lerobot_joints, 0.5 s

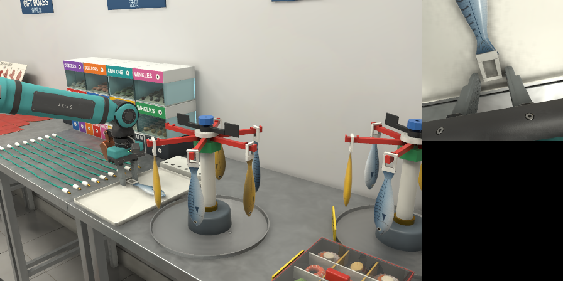R joints -15 -11 119 0 71 -95, 516 122 17, 1 0 -100, -94 -35 0, 37. Base. Camera 239 -1063 528, 42 85 -31, 89 -45 -3
{"j1.pos": -15.1, "j2.pos": -10.7, "j3.pos": 119.2, "j4.pos": -0.3, "j5.pos": 71.1, "j6.pos": -95.4, "grip.pos": 33, "forward.pos": 0.0, "left.pos": 0.0, "turn_left.pos": 0.0}

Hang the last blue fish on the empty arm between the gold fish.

{"j1.pos": -15.1, "j2.pos": -10.7, "j3.pos": 119.2, "j4.pos": -0.3, "j5.pos": 71.2, "j6.pos": -95.4, "grip.pos": 27, "forward.pos": 0.0, "left.pos": 0.1, "turn_left.pos": 0.0}
